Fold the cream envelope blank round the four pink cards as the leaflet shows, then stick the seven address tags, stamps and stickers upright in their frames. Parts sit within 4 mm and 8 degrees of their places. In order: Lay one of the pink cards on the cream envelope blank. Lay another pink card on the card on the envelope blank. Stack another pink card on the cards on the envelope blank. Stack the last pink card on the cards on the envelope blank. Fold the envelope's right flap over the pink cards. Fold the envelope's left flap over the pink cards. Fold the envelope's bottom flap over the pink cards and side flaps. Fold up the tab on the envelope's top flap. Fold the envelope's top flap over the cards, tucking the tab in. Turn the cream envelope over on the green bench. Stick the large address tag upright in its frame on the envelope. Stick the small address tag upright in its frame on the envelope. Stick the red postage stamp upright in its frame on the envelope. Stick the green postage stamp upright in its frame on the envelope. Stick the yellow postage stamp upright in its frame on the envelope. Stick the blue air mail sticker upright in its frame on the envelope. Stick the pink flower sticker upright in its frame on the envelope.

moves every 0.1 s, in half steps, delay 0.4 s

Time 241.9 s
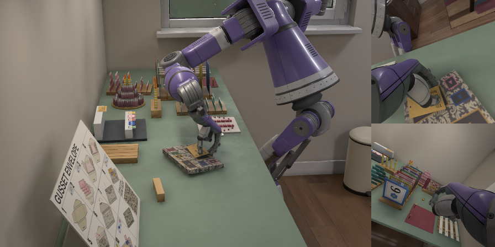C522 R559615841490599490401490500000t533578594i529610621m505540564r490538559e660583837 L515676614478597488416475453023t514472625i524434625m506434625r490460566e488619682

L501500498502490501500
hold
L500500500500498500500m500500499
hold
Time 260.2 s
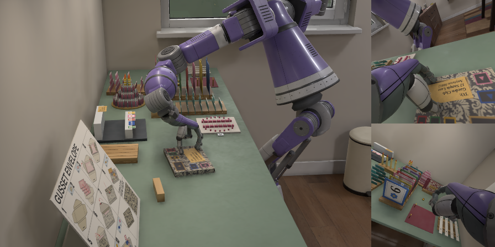C522 R559615841490599490401490500000t533578594i529610621m505540564r490538559e660583837 L501677624507599491420500440053t514489625i523423625m507419625r490460566e485614685

Lt500495500
Lt500494500
Lm499500500
Lt501496499i500501500m499502500
Lt501493499i500503500m499504500r500500497
Lt501493499
Lm500504500r500500497
Lr500500497
Lr500500497
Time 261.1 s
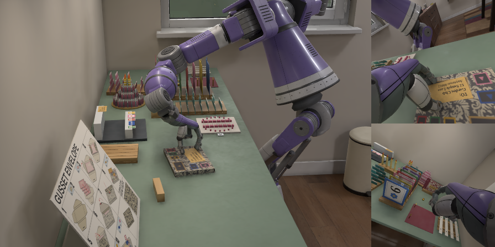C522 R559615841490599490401490500000t533578594i529610621m505540564r490538559e660583837 L501677624507599491420500440047t514485625i523426625m506421625r490460566e485614685

Lr500500497
Lr500500497
Lt500499500r500499498
hold
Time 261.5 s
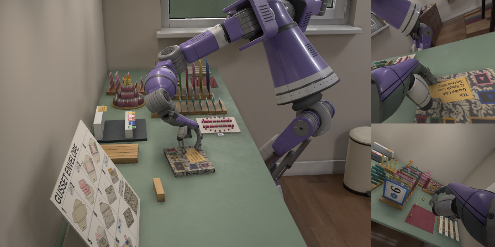C522 R559615841490599490401490500000t533578594i529610621m505540564r490538559e660583837 L501678624508599491420501440039t516479624i523429625m507422625r490460562e485614685

Lr500499499
Lr500499499
hold
hold
L498508499503500502500t499500500
